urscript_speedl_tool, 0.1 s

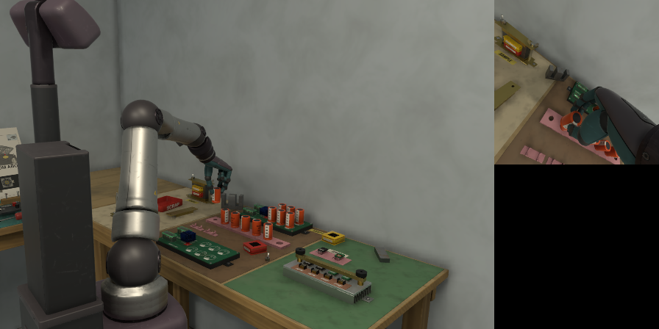R -97 446 1565, 0 100 0, 70 0 72, 22, tips 15 28 124, 24 65 125, 6 65 125, -10 41 58, -21 40 52. Base. Camera 574, 1 22 98, 100 -2 0

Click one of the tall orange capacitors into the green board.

speedl(in_tool([-0.249, -0.192, -0.005, 0.00, 0.00, 0.00]), a=5)
rq_move(236)
set_thumb([0.000, 0.000, 0.000])
set_index([0.000, 0.000, 0.000])
set_middle([0.000, 0.000, 0.000])
set_ring([0.000, 0.000, 0.000])
set_little([0.000, 0.000, 0.000])
set_base([0.000, 0.000, 0.00])
